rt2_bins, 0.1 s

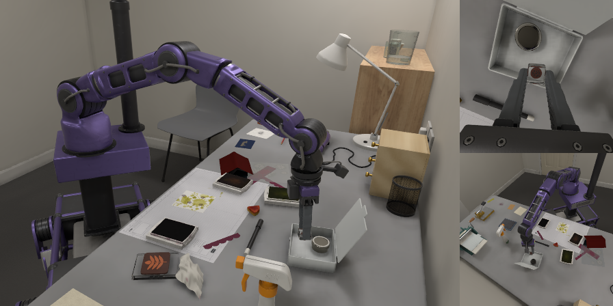R 523 464 73, 3 7 -100, 95 -32 0, 26. Camera 1112 29 592, -85 34 -41, 36 93 2

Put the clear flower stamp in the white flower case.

0 128 128 119 128 128 128 252
